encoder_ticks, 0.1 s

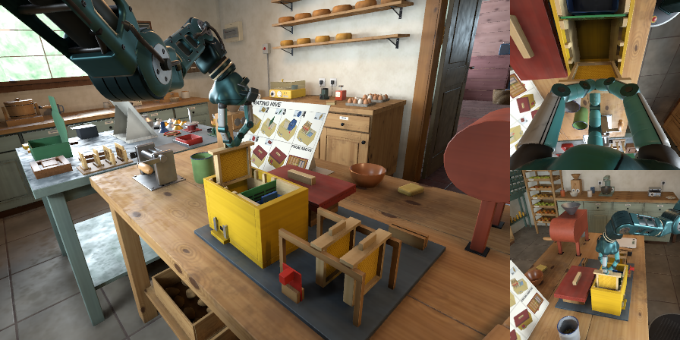R joints -66 46 63 -36 -94 -112, 358 480 246, -3 3 -100, -99 15 4, 5, tips 0 -7 152, 7 4 151, -14 8 153. Torso joints 810. Base. Camera 247 -202 429, 22 91 -36, 97 -25 -6
1297,2568,2760,1637,976,774,5,0,-7,152,7,4,151,-14,8,153,810,0,0,2048

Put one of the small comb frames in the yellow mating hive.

1297,2553,2698,1638,1039,820,0,-1,-1,149,1,2,148,-3,-2,146,810,0,0,2048
